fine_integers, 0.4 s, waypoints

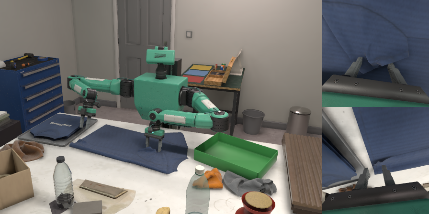R 460 -353 896, 36 -3 -93, 8 100 0, 35. L 424 110 825, 12 -1 -99, -8 -100 0, 69. Base. Camera 1881 745 1687, -87 -35 -35, -38 92 2
45990,-35307,89582,1167,27672,-167,3540,42393,10963,82485,31282,-1227,1897,6948,0,0,0

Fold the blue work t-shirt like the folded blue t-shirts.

46003,-35311,89584,1166,27670,-174,3540,38979,11324,82913,31309,-1229,1689,6648,0,0,0
